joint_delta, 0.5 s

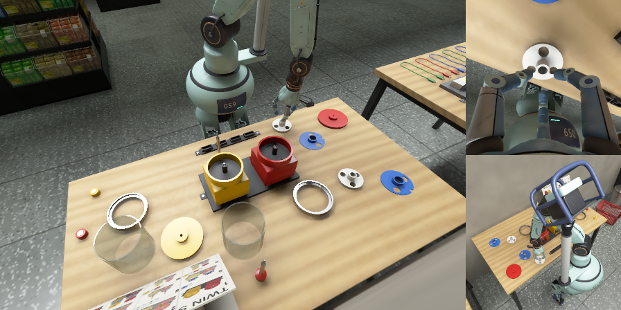R joints -33 31 135 -12 17 136, 234 173 68, -12 -7 -99, 0 -100 7, 40, tips 0 -28 146, 24 14 146, -24 14 147. Torso joints 291. Base. Camera 877 -322 718, -61 24 -76, 39 92 -3

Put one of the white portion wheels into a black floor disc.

R502564479459457541501t500500500i500501500m500500500 B500500500
